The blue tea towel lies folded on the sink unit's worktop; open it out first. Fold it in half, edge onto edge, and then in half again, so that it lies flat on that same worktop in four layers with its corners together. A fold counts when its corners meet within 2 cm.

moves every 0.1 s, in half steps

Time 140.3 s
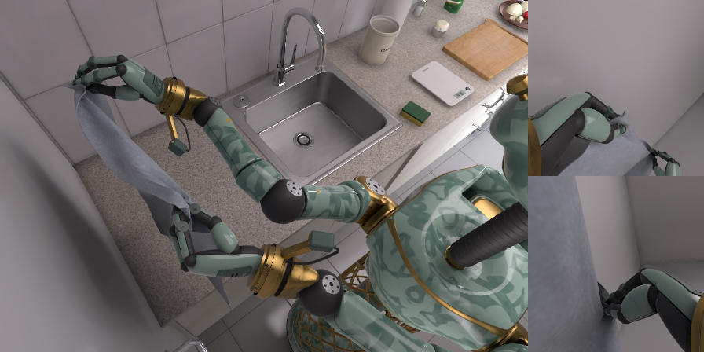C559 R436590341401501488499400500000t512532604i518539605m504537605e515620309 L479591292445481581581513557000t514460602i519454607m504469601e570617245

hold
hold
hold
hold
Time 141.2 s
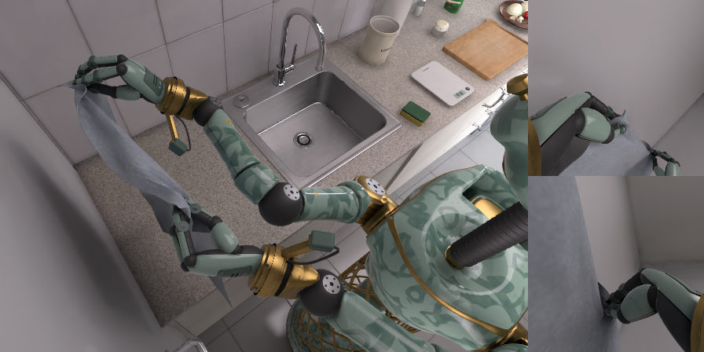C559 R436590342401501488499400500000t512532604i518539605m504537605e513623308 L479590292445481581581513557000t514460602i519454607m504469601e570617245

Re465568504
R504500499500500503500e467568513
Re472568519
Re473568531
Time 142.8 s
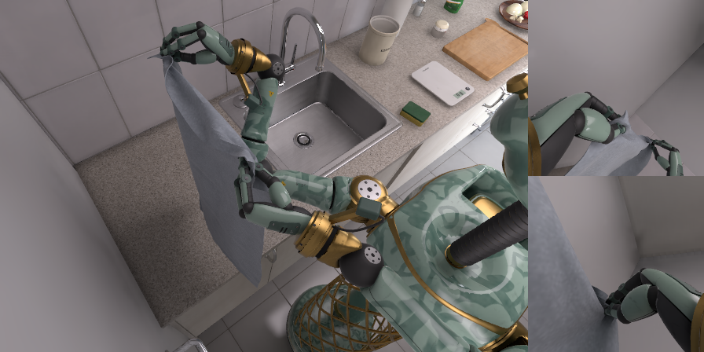C559 R464595367403516480485401496000t512532604i518539605m504537605e504645339 L500595312465489593593508536000t514460602i519454607m504469601e576611241

R579510550501496492500e520488565 L560512537494514492500
R581510549503496490500e525490564 L564512536492514493500
R581512549503496490500e533500571 L565512535492512493500
R581512549501496492500e543510578 L564512536491512492500
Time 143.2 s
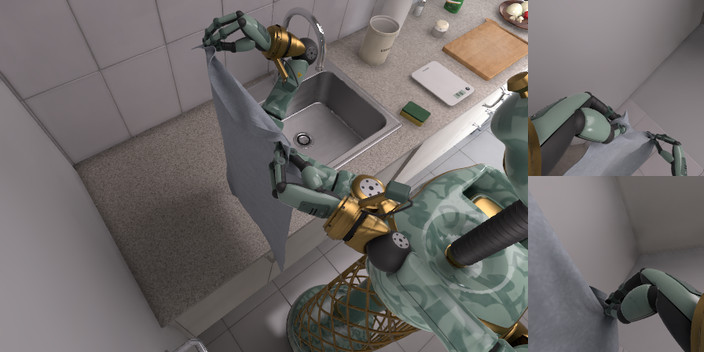C559 R479597377405522478479402495000t512532604i518540605m504538605e510643354 L511598319473494596596505527000t514460602i519454607m504469601e581606241

R580512547501496492500e554520582 L561514536493514491500
R573514542504496492500e557520573 L556516533494514492500
R563518535504496492500e550514555 L547520527492512493500
R544524524501498492500e533508533 L532526518491510492500
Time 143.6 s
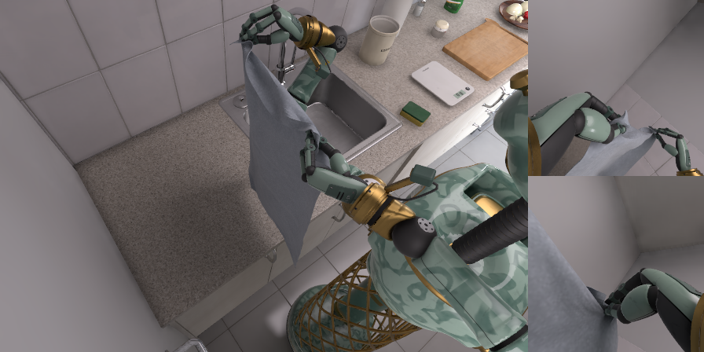C559 R497601388408529476472404492000t512532604i518540605m504538605e522647370 L525602328483502598598500517000t514460602i519454607m504469601e586602243

R525530513501500492500e514506515 L519532508492508493500
R508530501502500493500e504512505 L507534499494506495500
R495528494502500493500e501522502 L496530495495504496500e485508504
R491526492e500526500 L492528493495504496500e481508502
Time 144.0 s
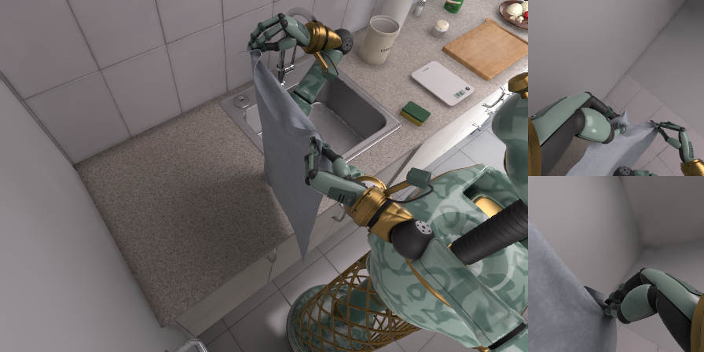C559 R499607389409534476467406491000t512532604i518540605m504537605e524649371 L526609329487507599599496513000t514460602i519454607m504469601e585603243

R489536493502500493500e496528495 L491532492496504495500
R477544487503500488500e491534489 L482544486499500498500
R466552479505500484500e486542483 L471554482
R456560473506500482500e486548478 L462562477501496502500
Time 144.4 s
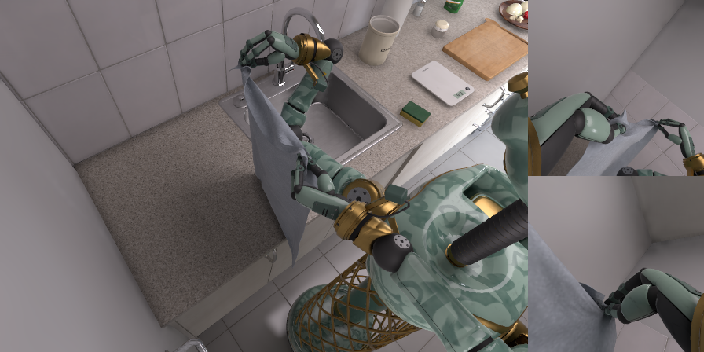C559 R494617387412542477459409489000t512532604i518540605m504537605e521657369 L521618327488509599599495512000t514460602i519454607m504469601e578610239

R451564470505500481500e489554476 L458566472501496502500
R447562468504500482500e498560478 L458568472501496502500
R450562468505500484500e504558479 L458566472501496502500
R452562471505500484500e502550476 L459564474502496503500
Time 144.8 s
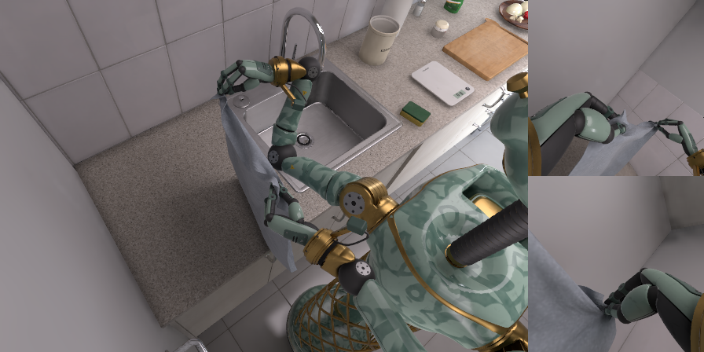C559 R481632380419554479447416486000t512532604i518540605m504537605e520669364 L510633321485507599599496515000t514460602i519454607m504469601e568625234

R452562471504500482500e500542474 L460566475502496503500
R454564470504500482500 L462568477501496502500
R457566470505500481500 L463570475500496500500
R461570472505504481500 L469574476499492498500
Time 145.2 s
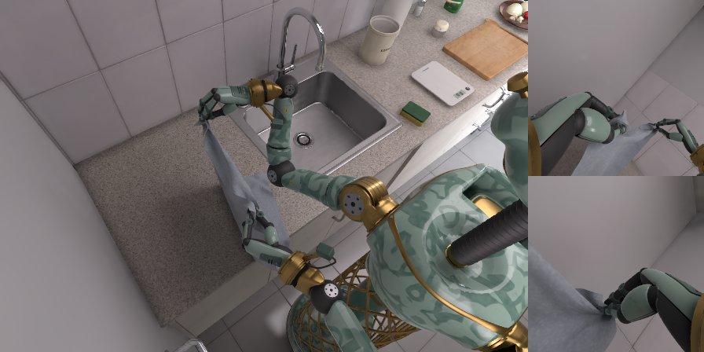C559 R472645375426564480438424484000t512532604i518540605m504537605e521679358 L502645316483506598598497517000t514460602i519454607m504469601e563642232

R465574471506508478500 L476576478498488497500
R469576473504508476500 L480578480496488495500
R473578475504508476500 L484580482495488496500
R476580476504508476500 L486582483495486496500
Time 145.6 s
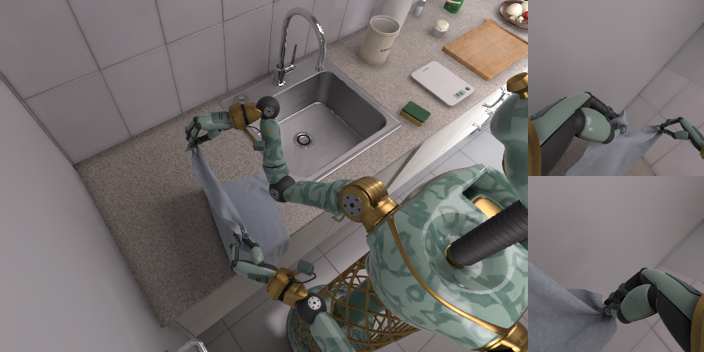C559 R463665368439578487423438485000t512533604i518540605m504537605e523687351 L495665311474508596596495526000t514460602i519454607m504469601e562655232

R479582476504510476500 L488582484495488494500
R480586478504510476500 L492580486494490492500
R483590478504508476500e520526477 L497580487493490491500
R486594478504508476500e521524481 L500582487491490489500
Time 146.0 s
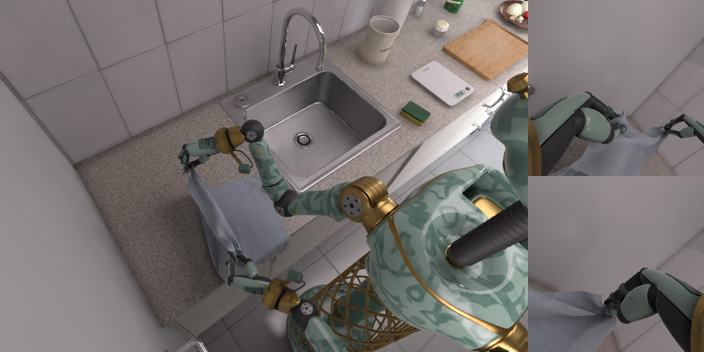C559 R458684363454588494412453489000t512533604i518540605m504537605e527694344 L492683308467514593594491534000t514460602i519454607m504469601e564666235

R488594479502510476500e516520478 L503580490491490489500
R486590475502510476500e505512471 L503574490491490489500
R481584469503508478500e492504458 L502570486491490489500
R478576459502506480500e480498445 L501562482493490491500
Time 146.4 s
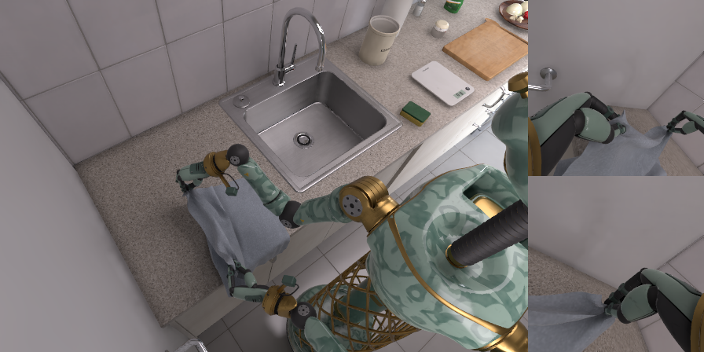C559 R455703359468595498405468494000t513533604i518540605m504538605e529697337 L491699306462521590590487541000t514460602i519454607m504469601e565673238

R475570451501506482500e477494442 L500552480495490491500
R471564444501506484500e474486444 L498546478495492491500
R470560442501504484500e471478444 L497542477494492492500
R470558439501504484500e470472452 L497540477494490492500
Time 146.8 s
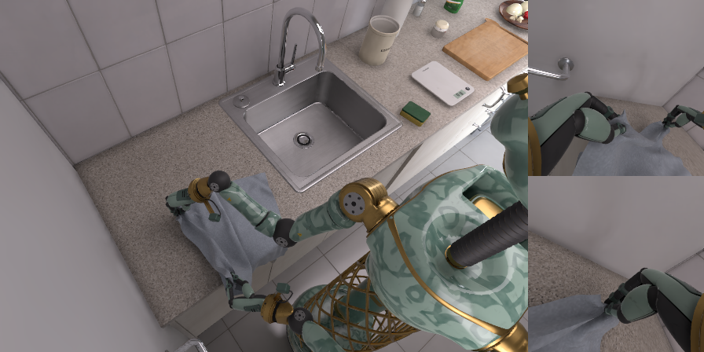C559 R447720347483599500401483498000t513533604i518540605m504538605e524695324 L489712301458528586586482548000t514460602i519454607m504469601e566677240

R469556441501504484500e468466462 L498540478495490491500
R470558442501506484500e464458470 L498538478495492491500
R473552445500504487500e466460486 L498534481495492491500
R486528465e477474500 L500520487496494495500
